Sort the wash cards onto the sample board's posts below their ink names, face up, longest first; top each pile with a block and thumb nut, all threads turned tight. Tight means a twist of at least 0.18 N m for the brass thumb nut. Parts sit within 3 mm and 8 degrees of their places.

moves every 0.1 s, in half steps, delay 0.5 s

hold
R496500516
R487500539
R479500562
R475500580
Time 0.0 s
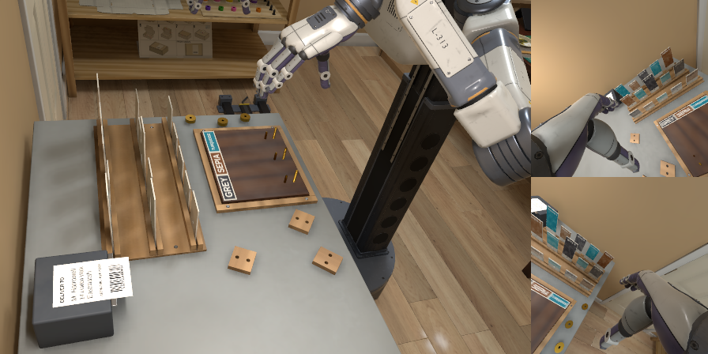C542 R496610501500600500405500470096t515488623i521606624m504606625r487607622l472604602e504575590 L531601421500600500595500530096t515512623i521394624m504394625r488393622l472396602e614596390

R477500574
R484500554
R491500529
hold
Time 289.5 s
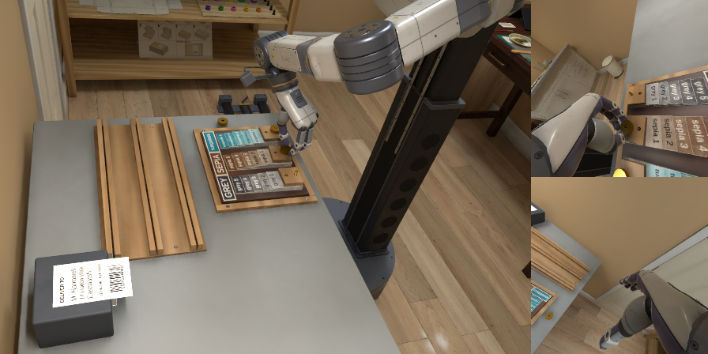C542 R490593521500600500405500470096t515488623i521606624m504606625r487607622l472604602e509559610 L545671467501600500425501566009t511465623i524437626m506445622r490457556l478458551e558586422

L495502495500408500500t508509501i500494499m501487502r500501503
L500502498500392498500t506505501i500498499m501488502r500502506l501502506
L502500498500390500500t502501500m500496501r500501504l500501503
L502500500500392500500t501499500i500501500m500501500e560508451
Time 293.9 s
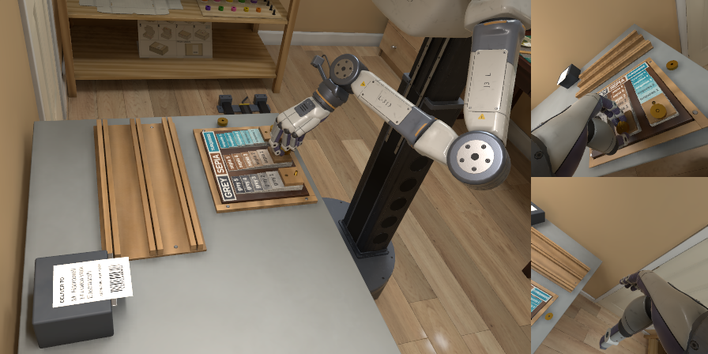C542 R490593520500600500405500470096t515488623i521606624m504606625r487607622l472604602e509559610 L543671466501600500595499532017t516469624i524437625m506437625r490460564l479460558e619621411

L502500502502578500500r500499497l500499498e450444480
L502500502502576500500e435440484
L502500500502574500500e430446492
L502500500502570500500t499467485i497519493m499516493r499499499l500499498
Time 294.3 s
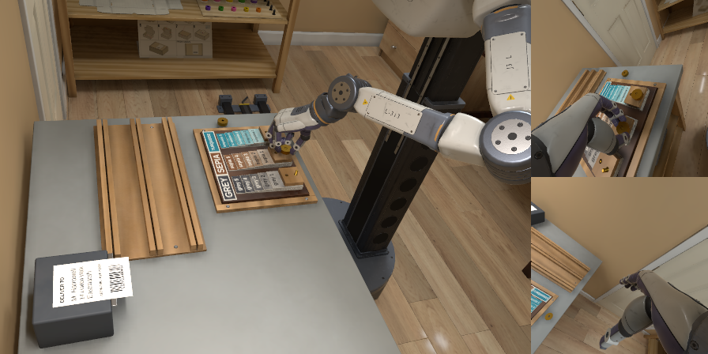C542 R490593520500600500405500470096t515488623i521606624m504606625r487607622l472604602e509559611 L543671466501600500587499451016t517469624i524437625m506438625r490460560l479460554e619599396

L504500502502568500500
L504500502502566500500
L504500502502564500500t495467485m501514493r500498499e458508515
L504500500500548500500
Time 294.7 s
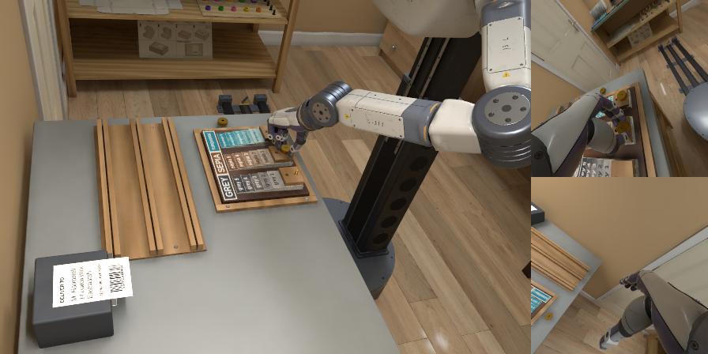C542 R490593520500600500405500470096t515488623i521606624m504606625r487607622l472604602e509559610 L543671466501600501555500416016t519469624i524436625m506439625r491460557l479459553e610590393

L504500500500532500500
L504500500500524500500
L504500500500522500500
L504500500500524500500t496467485
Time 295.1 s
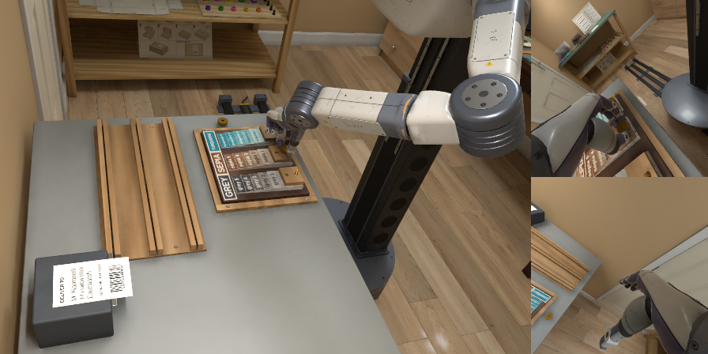C542 R490593520500600500405500470096t515488623i521606624m504606625r487607622l472604602e509559610 L543671466501600502505501400016t519468624i523436625m505439625r490458556l478458551e598588395

L504500500500524500500
L504500500498524500500
L502500500498522500500
L500500500500522500500t494467485i499518494
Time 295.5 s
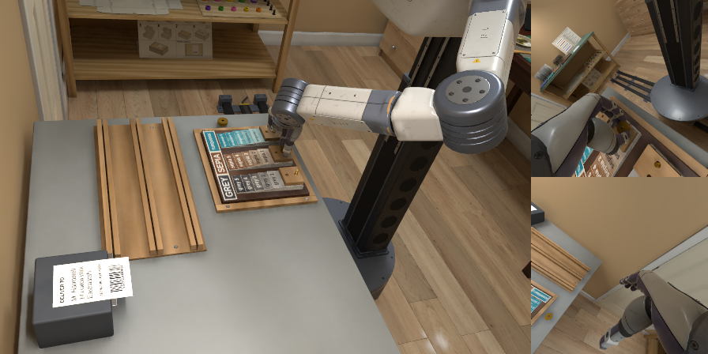C542 R490593521500600500405500470096t515488623i521606624m504606625r487607622l472604602e509559611 L543671466501600502486502401016t519469624i523436625m506438625r490457556l478458551e594589397

L500500498500522500500
L500500500500524500500
L500500500500524500500i497515494m498517492e477496509
L500500500500524500500
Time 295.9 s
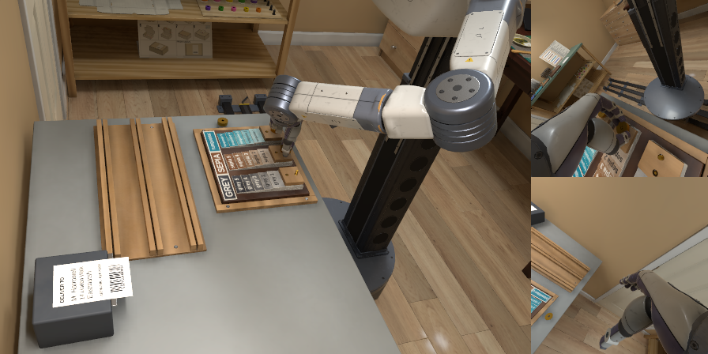C542 R490593520500600500405500470096t515488623i521606624m504606625r487607622l472604602e509559610 L543671466501600501470501405016t519469624i523437625m507438625r490457556l478458551e591589399

L500500500500524500500
L500500500500522500500
L498500502500522500500t493468485m501517492
L498500502500524500500
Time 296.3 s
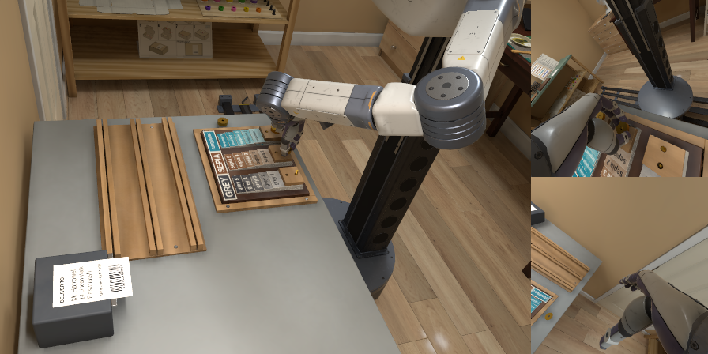C542 R490593520500600500405500470096t515488623i521606624m504606625r487607622l472604602e509559610 L543671466501600501456502410016t519469624i525438625m506438625r490457556l478458551e587590401

L498500502500528500500
L498500502500542502500t491469485m502518491
L500500504500554502500
L500500500500488500500
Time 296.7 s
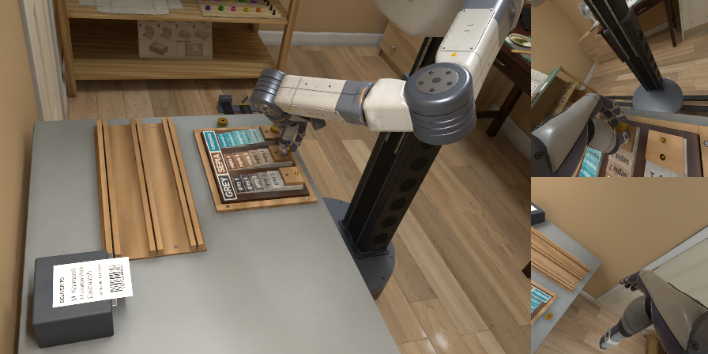C542 R490593520500600500405500470096t515488623i521606624m504606625r487607622l472604602e509559610 L544671466501600501442502418014t519467624i525439625m504438625r490457556l478458551e584590402

Lt490468485i497512496
Li496511496m498518492
L498500504500500500500
Lt495469485m498522490
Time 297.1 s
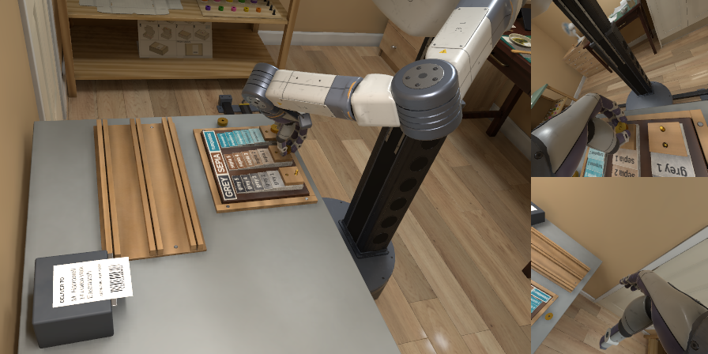C542 R490593520500600500405500470096t515488623i521606624m504606625r487607622l472604602e509559610 L544671466500600501422501437014t519468624i525440624m507436626r490457556l478458551e578590406

Lt497479492i499507498m500515494
L493500505500498500500t499495499i500502500m501504499
L493498507500496500500t500501500i500499500m501498500e494494501
L493498505500494500500t499503500i500497500m500496500
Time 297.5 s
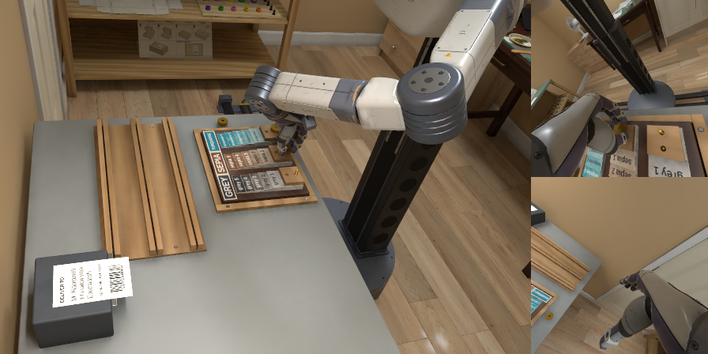C542 R490593520500600500405500470096t515488623i521606624m504606625r487607622l472604602e509559611 L544671465501600502433502426014t514468624i524441624m507435626r490457556l478458551e582591404

L493500505500488502500t499506500i500494500m500494500r500500501l500500501
L496500504500474500500t499507500i500492500r500502504l500501504
L498500500498454500500i499493500m500499500r500501503l501503504
L500500498498426500500t501502500i498496500m500501499r500502506l500501504
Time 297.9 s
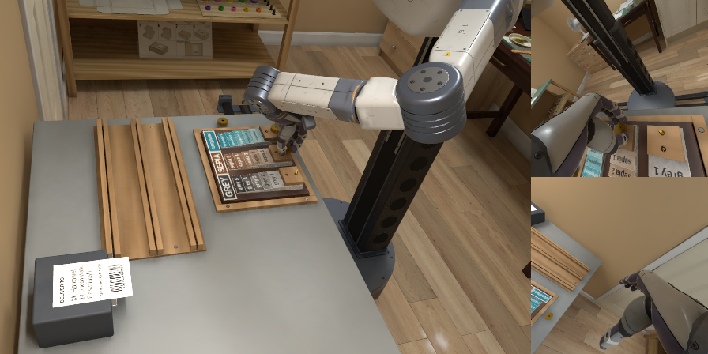C542 R490593520500600500405500470096t515488623i521606624m504606625r487607622l472604602e509559611 L544671465502600502434502425017t515469624i525440625m507434626r490457556l478458551e582591404

L502500498498404500500i499499500l500500503e575486462
L502500498500392500500r500500504l500500503
L500500498500396500500i500501500r500500502
L502500500500408500500r500500502l500500502
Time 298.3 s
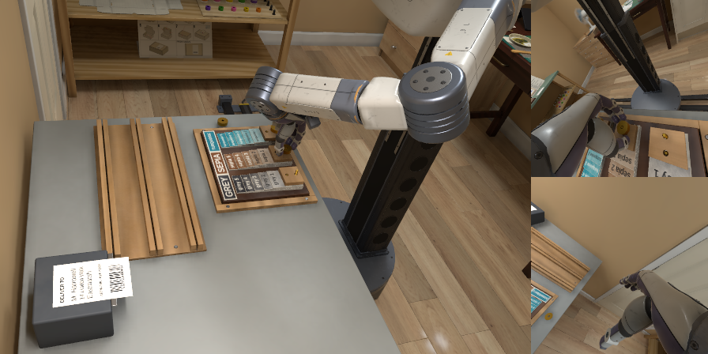C542 R490593521500600500405500470096t515488623i521606624m504606625r487607622l472604602e509559611 L543671466502600501449502414032t514476624i525431625m507428626r490459559l478460554e585590402

L502500502500422500500r500500502l501500502
L502500504500428500500e555522496
L500500502500428500500e568550506
L502500498500426500500
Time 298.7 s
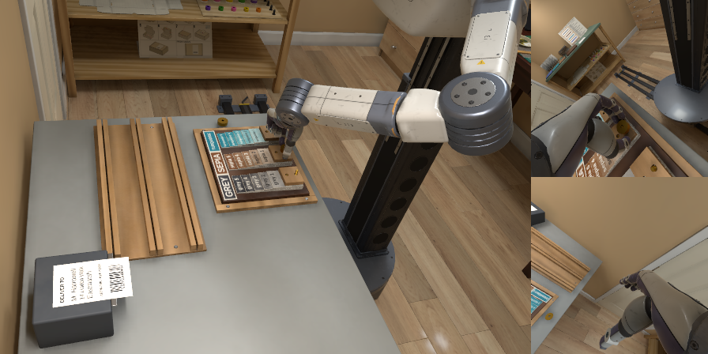C542 R490593520500600500405500470096t515488623i521606624m504606625r487607622l472604602e509559611 L543671466502600501509500400032t515477624i524430625m507430625r490459564l478460557e596588396

L500500498498426500500
L498500500498432500500
L496500500498448500500
L498500500500472500500
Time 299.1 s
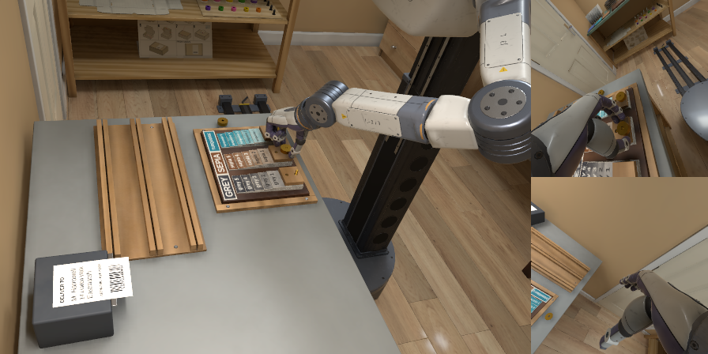C542 R490593521500600500405500470096t515488623i521606624m504606625r487607622l472604602e509559611 L543671466502600501561500421032t515477624i524430625m507430625r490460566l479461560e608588393

hold
hold
L500500498
hold
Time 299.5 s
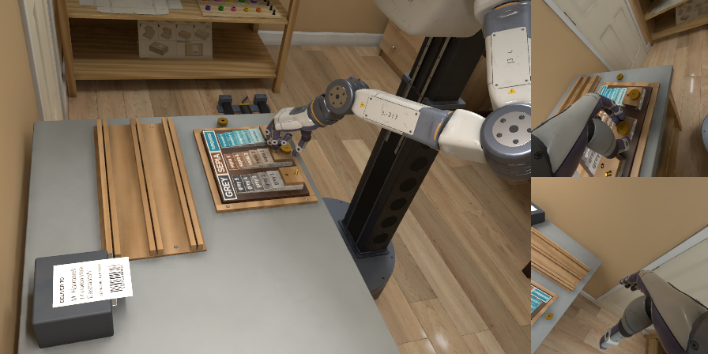C542 R490593520500600500405500470096t515488623i521606624m504606625r487607622l472604602e509559611 L543671466501600502591499459032t515477624i524430625m507430625r490459566l479461560e618598396

hold
L500500498
hold
hold
hold
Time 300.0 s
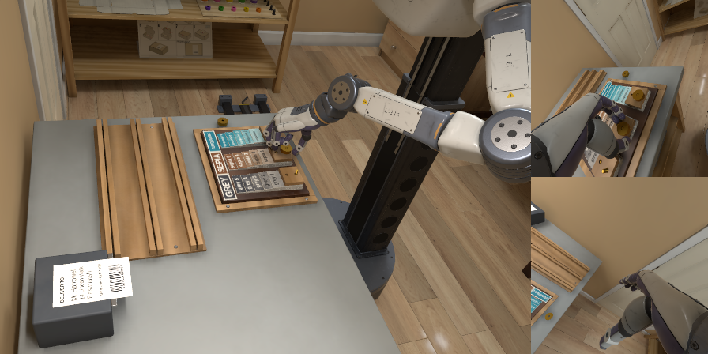C542 R490593520500600500405500470096t515488623i521606624m504606625r487607622l472604602e509559611 L543671466501600502594499466032t515477624i524430625m507430625r490459566l479461560e619601397

Lt500496500i500504500m500505500
L500500500500504500500
L500500500500506500500t500496500i500504500m500505500
L500500500500506500500t500497500i500504500m500505500
L500500500500504500500t500497500i500505500m500505500
L500500500500508500500t500501500i500499500m500505500
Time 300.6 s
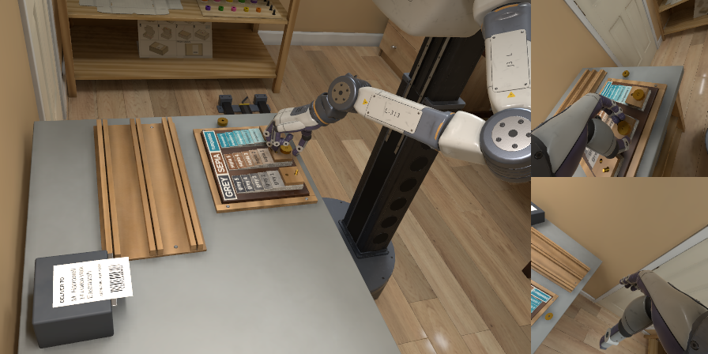C542 R490593520500600500405500470096t515488623i521606624m504606625r487607622l472604602e509559611 L543671466501600502594499466032t515477624i524430625m507430625r490459566l479461560e620600397

L502500500500522500500t499500500i500502500m500501500
L502502500500540500500t501486496i499508497m499505497r500500499l500500499
L502502500500554500500t502475492i498514496m499511495r500500497l500500497
L502500500502562500500t503471489i497516494m499513493
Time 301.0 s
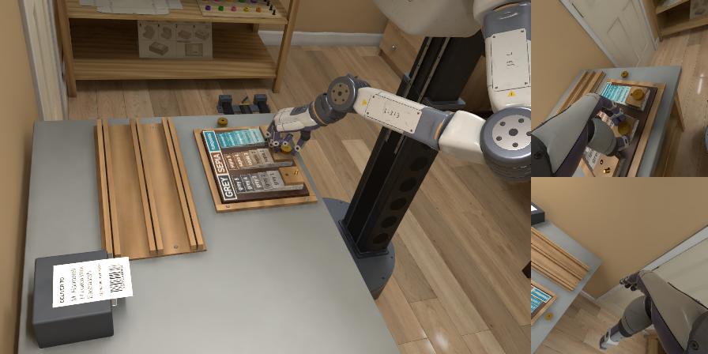C542 R490593520500600500405500470096t515488623i521606624m504606625r487607622l472604602e509559611 L543671466501600501593499462022t515473624i524435626m507437625r490459566l479461560e619600397

L502500502502566500500t501475491i497515495m500511495r500500497l501500497
L502500502502566500500t502473490i497518494m500511495r500500497
L504498504502566500500t502471488i498521493m500511495r500500497l501499498
L505498505502568500500t501470486i498522491m500511494r500500497l500500498
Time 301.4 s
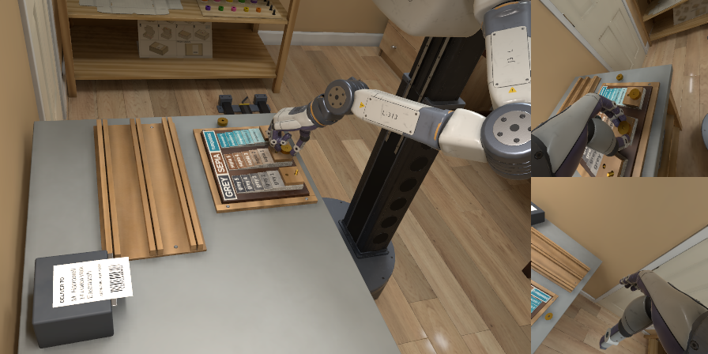C542 R490593520500600500405500470096t515488623i521606624m504606625r487607622l472604602e509559611 L543671466501600501583499444019t516471624i524436625m506439625r490459566l479461559e616595395

L507500505502570500500t499468486i497525491m500512495r500500497l500500498
L509498505500566500500t497468485m500510495l500500498
L502498500500500500500r500499498l500499498
hold
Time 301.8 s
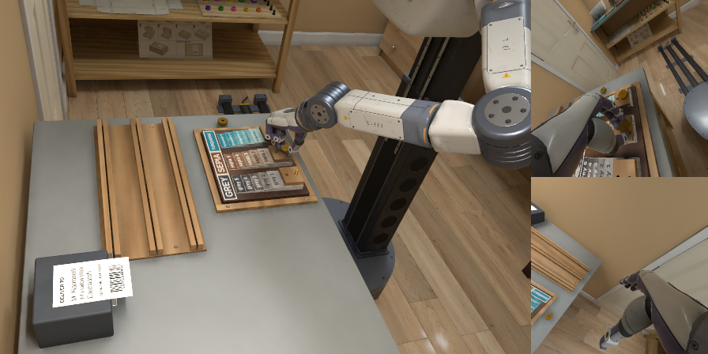C542 R489593520500600500405500470096t515488623i521606624m504606625r487607622l472604602e509559610 L542671465501600501555500416014t517468623i523435626m506443624r490460562l479461556e609590394

Lt496469486m499506497r499499498l500499499
hold
hold
Lt500472488i495525491m500502499r500499499l500499499
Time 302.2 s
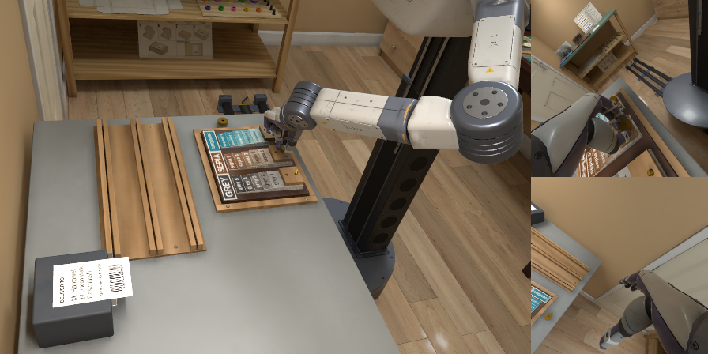C542 R489593520500600500405500470096t515488623i521606624m504606625r487607622l472604602e509559611 L541671465500600501511501401012t521467624i525434626m506446623r491460559l479460553e601591396

Lt500486495i497513496m500499500r500499500
Lt500501500i500499500m500497501r500500501l500500501
Lt500503500i500498500m500495502r500501500l500501501
Lt500504500i500496500m500493502
